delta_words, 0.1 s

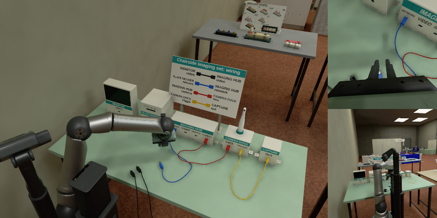R -9 964 1011, -7 90 43, 98 0 17, 18. Base. Camera 1071, 0 59 81, 100 0 0

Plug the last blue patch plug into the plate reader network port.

R left 4 down 22 near 34 tipnear 1 ccw 9 B500500500
